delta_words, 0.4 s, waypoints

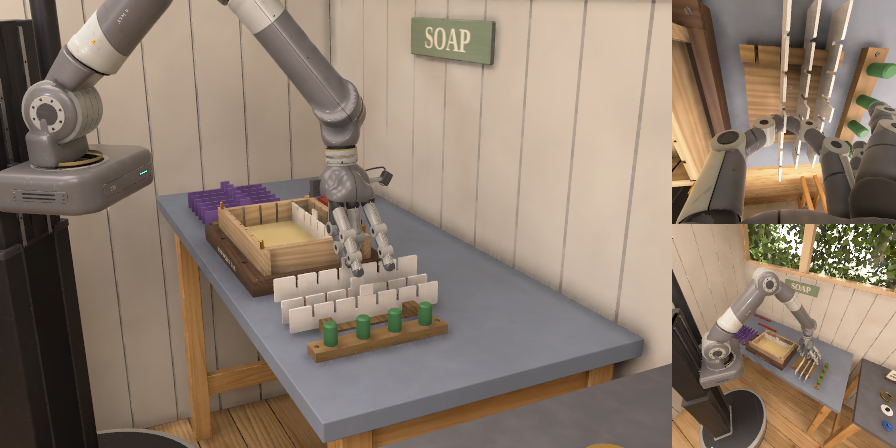R 14 476 1262, 4 99 -10, 40 -11 -91, 0, tips 0 -11 175, 30 113 166, 0 10 178, -30 112 167. Base. Camera 575, 0 31 95, 100 2 0

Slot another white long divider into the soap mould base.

R left 14 up 78 away 36 ccw 12t500512494i500487508m500480491r500487507 B500500499
